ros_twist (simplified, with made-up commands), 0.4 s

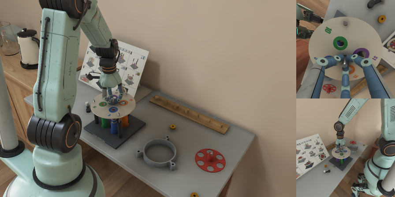R 329 119 156, -1 -4 -100, 100 1 -1, 8, tips 0 -13 147, 9 5 146, -12 7 147. Base. Camera -310 -558 847, 64 48 -59, 61 -79 1

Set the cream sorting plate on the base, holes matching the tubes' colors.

twist: {linear: {x: 0.001, y: 0.001, z: -0.009}, angular: {x: 0.00, y: 0.00, z: 0.00}}
gripper: {position: 0.000}
thumb: {thumb_x: -0.003, thumb_y: 0.001, thumb_z: 0.002}
index: {index_x: 0.002, index_y: 0.002, index_z: 0.004}
middle: {middle_x: 0.000, middle_y: 0.000, middle_z: 0.000}
cmd_vel: {linear: {x: 0.000, y: 0.000}, angular: {z: 0.000}}
